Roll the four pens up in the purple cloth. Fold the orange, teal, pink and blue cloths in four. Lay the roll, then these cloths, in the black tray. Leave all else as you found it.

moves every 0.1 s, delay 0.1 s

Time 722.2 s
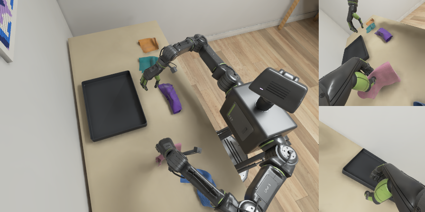C559 R485718414495599484407490466040t515519624i521574625m504574625r487575622l473577609e557701486 L512731328500600500536500407001t517455621i522439625m504440624r487444622l472442609e575692256

L519495511
L518496511500501500500
L515498508
L512499506501501499500
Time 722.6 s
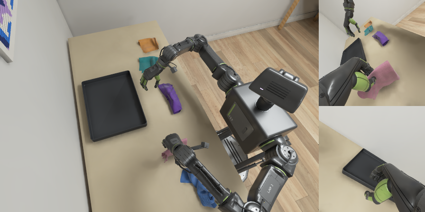C559 R485718415495599484407490466040t515519624i521574625m504574625r487575622l473577609e557701486 L520730332500600500534500406001t517455621i522439625m504440624r487444622l472442609e577690254

L507499503
L503499500500500500500
hold
hold
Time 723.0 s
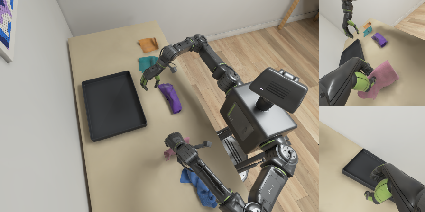C559 R485718414495599484407490466040t515519624i521574625m504574625r487575622l473577609e557701486 L521730333500600500534500406001t517455621i522439625m504440624r487444622l472442609e578690254

hold
hold
L501499500
hold
hold
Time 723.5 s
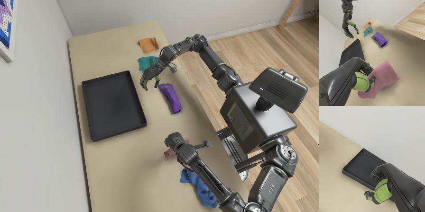C559 R485718414495599484407490466040t515519624i521574625m504574625r487575622l473577609e557701486 L521730333500600500534500406001t517455621i522439625m504440624r487444622l472442609e578690254

hold
hold
L500499502
L499500504
L498501507
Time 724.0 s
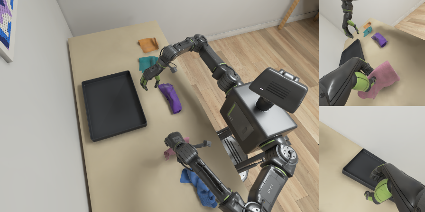C559 R485718414495599484407490466040t515519624i521574625m504574625r487575622l473577609e557701486 L521730333500600500534500406001t517455621i522439625m504440624r487444622l472442609e577690255

L497502510
L497504512498500500500
L497505513497500499500
L496505513497500499500e489494514
